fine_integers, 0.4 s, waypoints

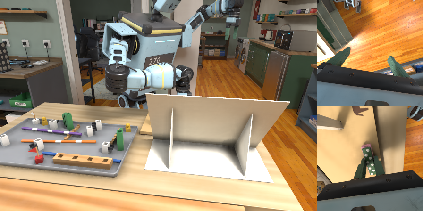R 411 -180 898, 0 0 -100, -57 82 0, 23. L 346 430 1230, 0 0 -100, 0 100 0, 110. Base. Camera 943 -937 1339, -62 68 -40, 74 67 1
41069,-18042,89846,9418,-29948,39,2308,34640,43013,123006,12,-31412,8,11000,0,0,0

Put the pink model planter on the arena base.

41069,-18044,89647,9549,-29909,42,4008,34657,43005,123008,11,-31410,6,11000,16,12,-1
